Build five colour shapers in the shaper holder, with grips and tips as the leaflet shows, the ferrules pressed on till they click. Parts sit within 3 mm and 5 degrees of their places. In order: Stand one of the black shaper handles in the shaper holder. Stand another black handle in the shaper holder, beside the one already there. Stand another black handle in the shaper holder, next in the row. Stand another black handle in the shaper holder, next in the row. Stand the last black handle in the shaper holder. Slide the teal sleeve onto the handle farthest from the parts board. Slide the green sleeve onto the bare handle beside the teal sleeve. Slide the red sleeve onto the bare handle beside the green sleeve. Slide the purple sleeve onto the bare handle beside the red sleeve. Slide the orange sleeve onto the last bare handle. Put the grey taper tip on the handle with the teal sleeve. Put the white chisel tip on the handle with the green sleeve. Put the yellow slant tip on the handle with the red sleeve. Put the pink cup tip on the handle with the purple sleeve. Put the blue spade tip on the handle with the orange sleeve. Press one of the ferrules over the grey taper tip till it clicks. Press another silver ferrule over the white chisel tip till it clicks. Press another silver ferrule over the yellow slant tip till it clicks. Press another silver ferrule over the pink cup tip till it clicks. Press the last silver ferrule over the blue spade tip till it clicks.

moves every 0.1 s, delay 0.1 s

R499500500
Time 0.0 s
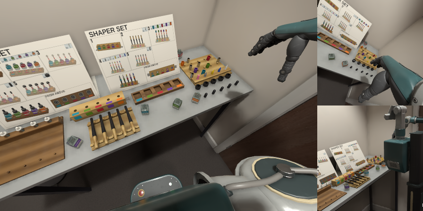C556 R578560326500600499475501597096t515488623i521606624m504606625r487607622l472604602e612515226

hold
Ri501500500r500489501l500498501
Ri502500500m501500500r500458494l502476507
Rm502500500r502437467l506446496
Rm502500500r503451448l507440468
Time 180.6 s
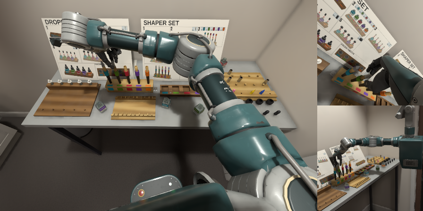C556 R449590367514599505503495600023t514527624i524566625m506565625r490542562l478541556e524554328

R507476498499500501500r500500502l500500502e506484501
R519481498t500501500i500499500e522481502
R532485497500501502500r500499501e535483503
R545490496500501502500r500499501l500499501e547493503
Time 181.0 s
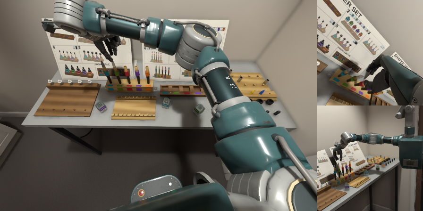C556 R452580367513599504504496600023t515527625i524566625m506565625r490542564l478541558e527547329

R553492495499501502500
R558497495r500499501
R558500495499501501500l501499501
R557501495
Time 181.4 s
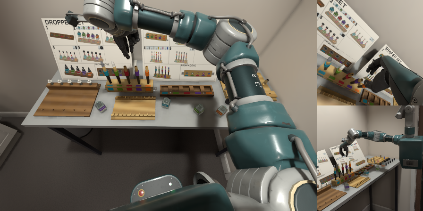C556 R472577365510599504505496600022t515528624i524565625m506565625r490541565l478540559e547547329

R557502494499501501500e558504485
R557503494499501501500
R558504494499501501500
R557505495500500501500
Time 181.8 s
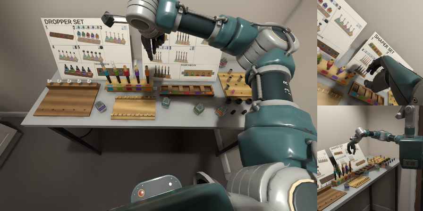C556 R495578364508600503506497600022t515528624i524565625m506565625r490540566l479539560e570548324

R558507495500500501500
R557507495499501501500e552506464
R557508495499501501500e548503460
R556509495
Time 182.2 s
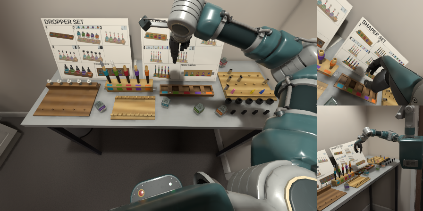C556 R519581362506600502507498600022t515528624i524565625m506565625r490540566l479539560e592552311

R557510494
R557510494500501501500
R557511494
R556513495500501501500
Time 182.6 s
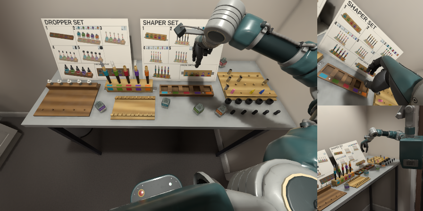C556 R542585360505600502507498600022t515528624i524565625m506565625r490540566l479539560e608553293

R556514495
R556514495499501501500
R556515495
R555517495500500501500
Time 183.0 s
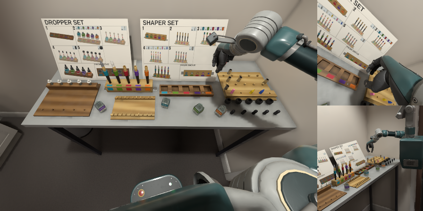C556 R564591359503600501508499600022t515528624i524565625m506565625r490540566l479539560e618552274

R555519494500500501500
R554520494
R553522495500501501500
R552524495
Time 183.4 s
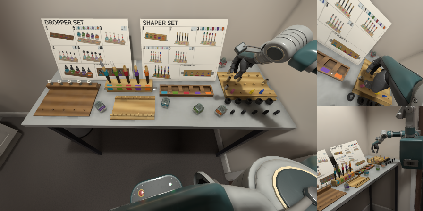C556 R587598357501600500509500600022t515528624i524565625m506565625r490540566l479539560e622549259

R552525495
R550526495500501501500
R545526495e501502492
R535523496e500502498
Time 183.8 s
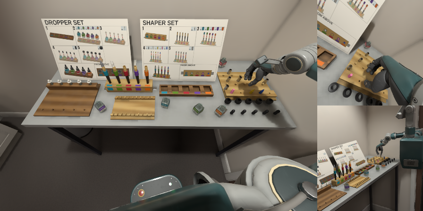C556 R608609356500600499510501600022t515528624i524565625m506565625r490540566l479539560e622546252

R524516498e500501500
R512509498e500500502
R503502499e500500502
Re500500502
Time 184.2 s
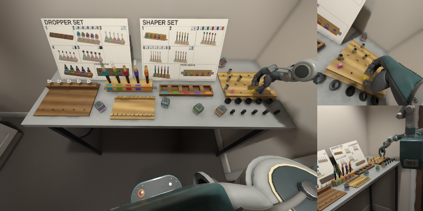C556 R619616355499600499510501599022t515528624i524565625m506565625r490540566l479539560e622547251

hold
R499499499
hold
R499503499t500501500
R499511499t500506499i500498500m500498500r500500499l500500499
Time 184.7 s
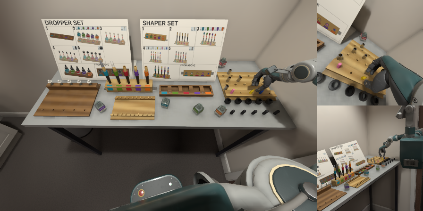C556 R619617355499600500510500599022t515528624i524565625m506565625r490540566l479539560e622547251

R499518499t500502500r499500500l501500500
R499519499t500502500i500499500m500499500l501500500
R499516499t500505499i500497499m500497499r500500498l500500499
R499511499t500501500i500499500m500499500r501500500l500500501
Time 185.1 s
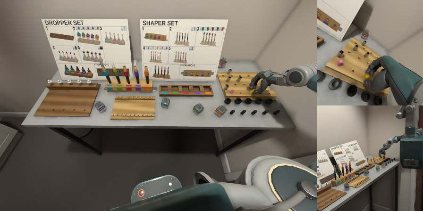C556 R619623355499600499510501600018t515531624i524564625m506564625r490540566l479539559e622548252

R499507499t500504499i500498500m500498500r500500499l500500499
R499503499t500499500i500501500m500501500r500500501l500500501
Rt500497500i500500501m500500501
Rt500497501
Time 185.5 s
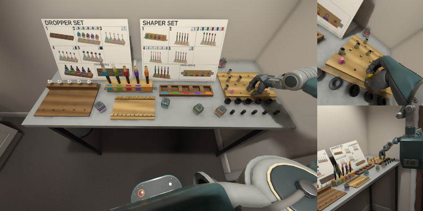C556 R619626355499600499510501599012t515535624i524562625m506562625r490540565l479539559e622548254

Rt500502501i500496500m500496500
Ri500494500m500494500
Rt500505500i500494500m500494500
Rt500500499i500494500m500495500
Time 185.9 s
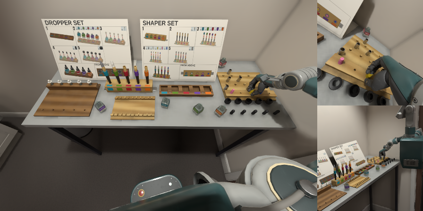C556 R619626355499600500510500599011t515533625i524559626m506559625r490540566l478539560e622548254

Rt500500499i500499499m500494499
Rt500505499i499497499m500498499l500500499
Rt500510498i499496498m500498498r500500497l501500497
Rt500508498i499497499
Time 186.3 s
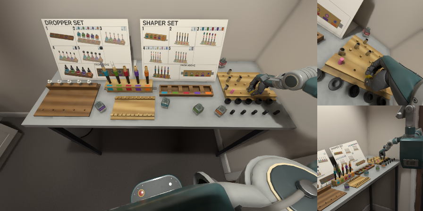C556 R619626355499600500510500599006t515534624i524555625m506554626r490540566l478539560e622548254

R499495499t500505499r500500497l501500497
R498485499r500500497
R493477499r500501498l500501498
R484474500r500501498
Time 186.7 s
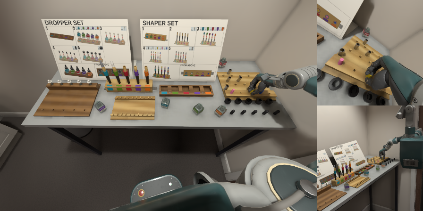C556 R619624355499600500510501599005t515536624i523555625m506556625r490540562l479539556e622548253

R471474501l500501499
R458473503r500501499l500501499
R449473504r499501499e500506507
R445475504t501506498i500496499l500500499
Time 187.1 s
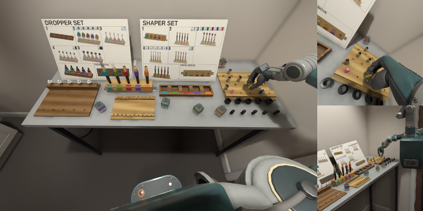C556 R609614356500600500510500599005t515536624i523555625m506556625r490541560l479540554e622547252

R444478504t501507498m500496499r500501498
R443481504l500500499
R443482504m500496498
R443483504
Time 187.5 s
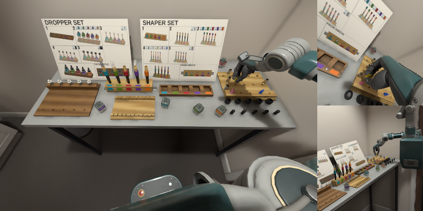C556 R587604358500600500510500599004t515536624i524555626m507555626r490542558l478541553e622549259

R442484504
R442485504
R442485504
R441486503e482505545
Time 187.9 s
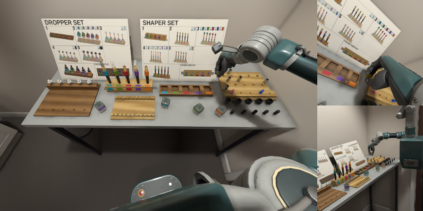C556 R564598360500600500510500599004t515536624i524555626m507555625r490542558l478541553e618553273

R441487503
R441488503
R441489504
R441489504
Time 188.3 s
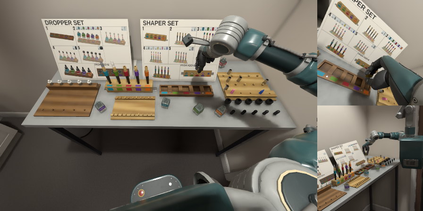C556 R541593361500600500510500599004t515536624i524555626m507555625r490542558l478541553e609555292

R441489503
R441490503e458498540
R441491503e454496537
R442491503e453495533
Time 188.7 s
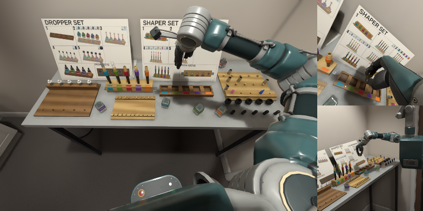C556 R518589363500600500510500599004t515536624i524555626m507555625r490542558l478541553e593556310

R441492503e450496530
R441493504e449495526
R441492504
R441492503t502507498l501500499
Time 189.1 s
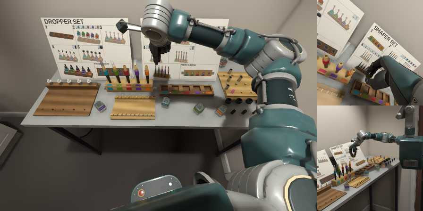C556 R494585365500600500510500599004t515536624i524555626m507555625r490542558l478541553e572553323

R442494503
R444494503
R451494502
R462496501
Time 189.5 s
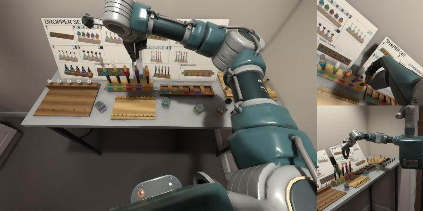C556 R471583367501600500510500599004t516536624i524555626m507555625r490542558l479541552e550551329

R477497501501500501500e478496501
R490498500e493497500
hold
hold
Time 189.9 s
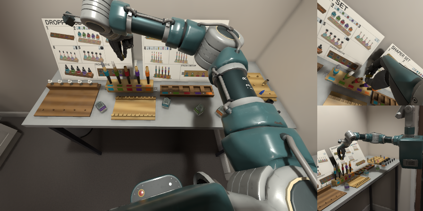C556 R461582368500600500510500599004t516536624i524555626m507555625r490542558l479541552e540550330

hold
R499500499498499504500
R500500499495499507500m499497499
R502500500494499509500
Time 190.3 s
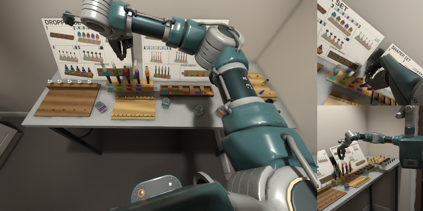C556 R461582367498600499509501600004t516536624i524555626m507555625r490542558l479541552e540551330

R501500500495499508500
R500500499t501506498m500498499
Rt500504499i499497499l500500501
R499499498r500500501
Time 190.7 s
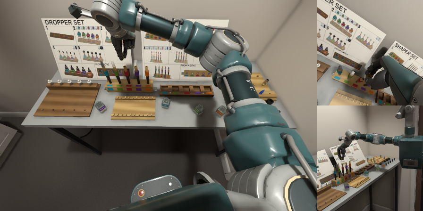C556 R461582368488599493508508599003t516537624i524555626m506555625r490542558l479541552e544553330

R499499498500500500500
Rl500500501
R500505499
R499513499500502501500
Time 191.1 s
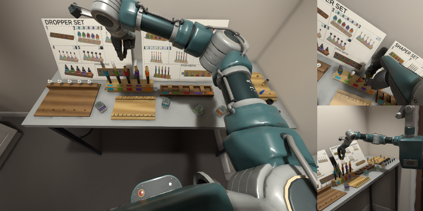C556 R461582367488599492508509599004t516536624i524555626m506555625r490542559l478541553e544553330

R499518498
R499517498
R499514498501501500500
R499512499
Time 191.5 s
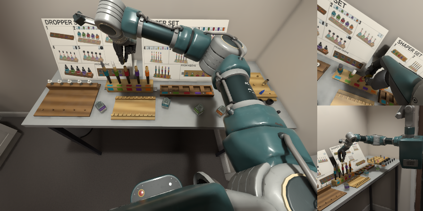C556 R461588367487599492509509599004t516536624i524555626m506555625r490542559l478541554e545557330

R499507499
R499503499
hold
hold
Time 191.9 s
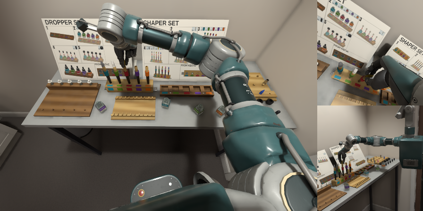C556 R461591367487599493510508599004t516536624i524555626m506555625r490542559l478541554e545559330

Rt501506498m500499499
hold
R500500499
R500502499
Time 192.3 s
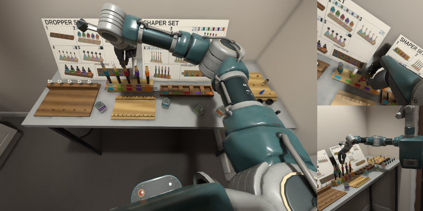C556 R460591367487599493510508599003t516537624i524555626m506556625r490542559l478541554e545559329

Rt500503499i499498499m500499500
R499501498t500501500i500499500
Rt500499500i500501500m500501500
Rt500498500i500501500m500502500
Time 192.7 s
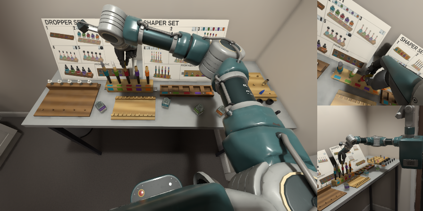C556 R461592367487599493510508599004t516536624i524556626m506556625r490542559l478541554e545559329

Rt500498500i500502500m500503500
Rt500497500i500503500m500503500
Rt500493500i500509500m500507500r500500502l500500502
Rt500494500m500507500
